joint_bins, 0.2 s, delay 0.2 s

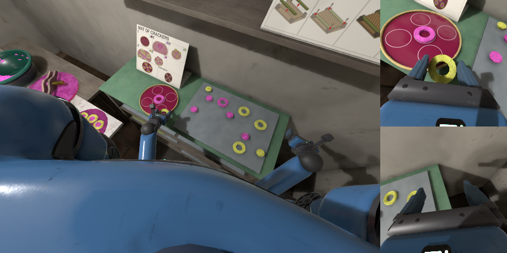R joints 40 -11 130 13 -67 166, 442 -460 160, 73 -34 -59, -43 -91 0, 94. L joints 16 -23 121 12 -45 165, 461 289 60, 81 7 -59, 9 -100 0, 69. Torso joints 668. Camera 89 15 772, 41 11 -91, 25 -97 0

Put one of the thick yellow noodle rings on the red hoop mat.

129 128 128 129 128 128 255 138 143 114 139 124 115 188 128
